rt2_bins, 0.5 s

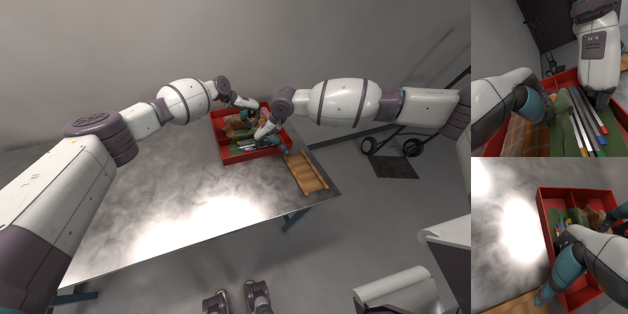R 581 -295 58, -32 -36 -88, 58 66 -48, 86, tips 21 -14 151, 22 130 153, 9 54 93. L 745 -254 81, -18 -16 -97, -14 98 -13, 0, tips 20 -48 151, 25 -66 153, 8 -56 79. Base. Head -14 54. Camera 164 -18 673, 56 -14 -81, -25 -97 0

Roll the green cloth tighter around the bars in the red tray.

0 127 128 125 128 128 128 71 128 128 128 128 128 128 128 128 128 128 128 128 128 128 128 255 128 128 128 128 128 128 128 128 128 128 128 128 128 128
